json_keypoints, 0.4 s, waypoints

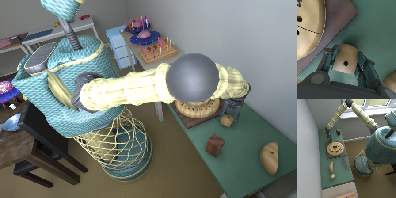R 776 -317 56, 0 0 -100, 66 -75 0, 52. Base. Camera 335 -764 803, 1 71 -71, 97 -17 -15
{"arm": {"points": [775.3, -317.7, 175.7, 752.2, -290.1, 55.6, 799.5, -344.7, 55.7]}, "base": [0.0, 0.0, 0.000]}

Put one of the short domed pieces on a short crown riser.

{"arm": {"points": [751.7, -196.4, 275.2, 739.3, -167.2, 155.2, 764.6, -225.6, 155.3]}}
